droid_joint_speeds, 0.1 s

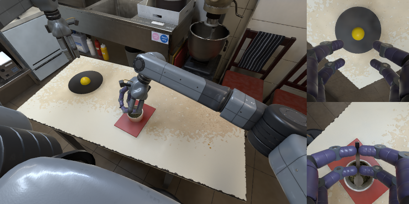R joints 71 -7 -86 77 100 -74 29, 423 343 104, -43 35 -83, 63 77 -1, 2, tips 22 -11 156, 22 11 156, -22 11 156, -22 -11 156. L joints 110 81 -113 53 -86 90 -149, 540 751 219, 0 0 -100, -50 -87 0, 56, tips 22 38 176, 22 -38 176, -22 -38 176, -22 38 176. Torso joints 641. Camera 118 36 676, 55 28 -78, 46 -89 0

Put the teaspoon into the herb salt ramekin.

[0.00, -0.01, 0.00, -0.01, 0.00, 0.00, 0.00, 1.00, 0.000, 0.000, 0.000, 0.000, 0.000, 0.000, 0.000, 0.000, 0.000, 0.000, 0.000, 0.000, -0.01, -0.01, 0.00, -0.01, 0.01, 0.00, -0.01, 0.63, 0.000, 0.000, 0.000, 0.000, 0.000, 0.000, 0.000, 0.000, 0.000, 0.000, 0.000, 0.000, 0.000]
